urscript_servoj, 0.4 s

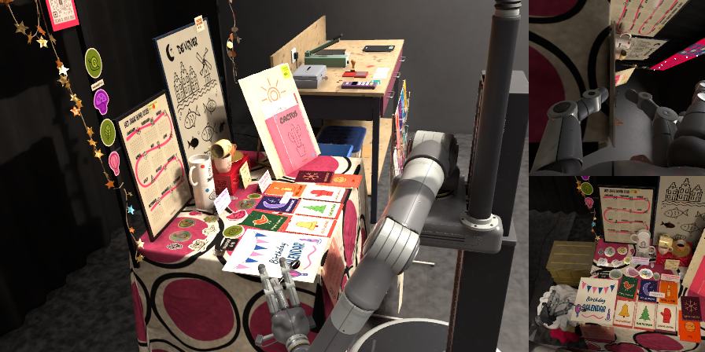R joints -82 93 -25 76 -81 114 112, 458 249 -4, 56 -80 21, -4 23 97, 28, tips 0 -27 176, 30 125 156, 0 24 178, -30 123 158. Torso joints 715. Camera 65 1293 913, 32 -84 -44, -95 -32 -8
servoj([-1.4268, 1.6306, -0.4313, 1.3196, -1.4061, 1.9897, 1.9483])
rq_move(208)
set_thumb([0.000, -0.027, 0.176])
set_index([0.030, 0.125, 0.156])
set_middle([0.000, 0.024, 0.178])
set_ring([-0.030, 0.123, 0.158])
set_torso([0.715])

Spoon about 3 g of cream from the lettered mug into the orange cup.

rq_move(224)
set_thumb([0.000, -0.022, 0.176])
set_middle([0.000, 0.020, 0.178])
set_ring([-0.030, 0.125, 0.157])
